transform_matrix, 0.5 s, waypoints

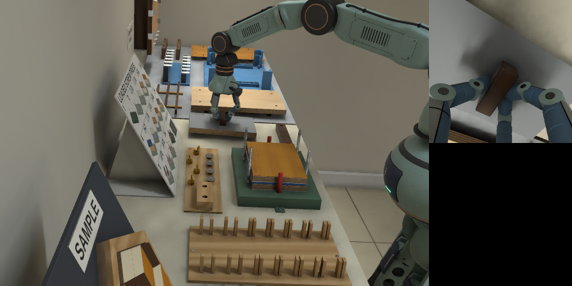R 589 -350 44, 0 0 -100, 99 14 0, 14, tips 0 -22 147, 7 10 142, -5 10 142. Base. Camera 454 1325 671, 8 -91 -40, -99 -12 7
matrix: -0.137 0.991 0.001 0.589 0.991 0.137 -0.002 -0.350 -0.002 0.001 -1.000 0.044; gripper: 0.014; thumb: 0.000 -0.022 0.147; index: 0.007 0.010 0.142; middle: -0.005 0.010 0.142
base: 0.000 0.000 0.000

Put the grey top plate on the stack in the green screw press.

matrix: -0.439 0.898 -0.002 0.561 0.898 0.439 0.008 -0.284 0.008 0.001 -1.000 0.125; gripper: 0.000; thumb: 0.000 0.001 0.135; index: 0.005 -0.007 0.137; middle: -0.004 -0.008 0.137
